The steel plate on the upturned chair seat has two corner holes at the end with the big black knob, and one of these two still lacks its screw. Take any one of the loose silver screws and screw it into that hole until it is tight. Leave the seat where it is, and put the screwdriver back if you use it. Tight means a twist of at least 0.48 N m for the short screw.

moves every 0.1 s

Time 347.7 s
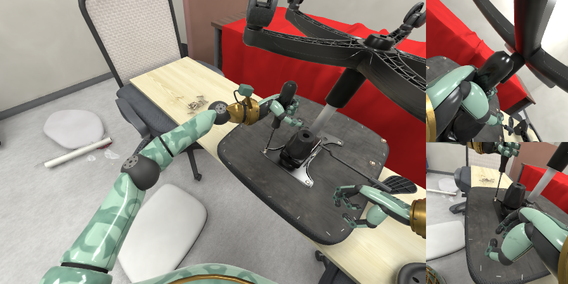C551 R570601281449586492485501599005t515527590i515552592m505536562e599596217 L555569327588500452452490413003t496486601i517470562m505471560e464578291

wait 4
L498500498
hold
hold
hold
L499500498
hold
hold
L499499499
hold
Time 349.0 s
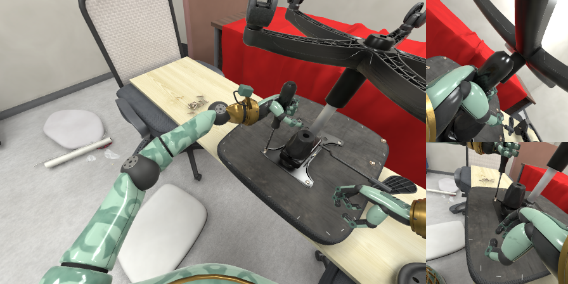C551 R570601281449586492485501599005t515527590i515552592m505536562e599596217 L555570327588500452452490413003t496486601i517470562m505471560e464578291

hold
L499499498
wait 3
L498500498
L498501498
hold
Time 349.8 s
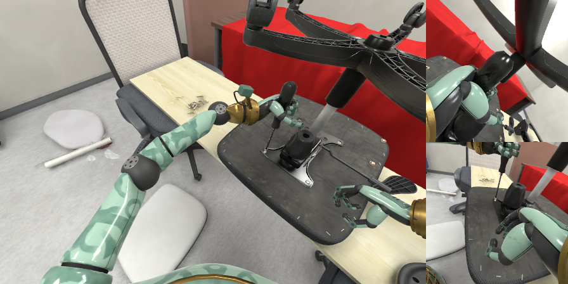C551 R570601281449586492485501599005t515527590i515552592m505536562e599596217 L555570327588500452452490413003t496486601i517470562m505471560e464578291

hold
L499500499
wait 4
L499499498
hold
hold
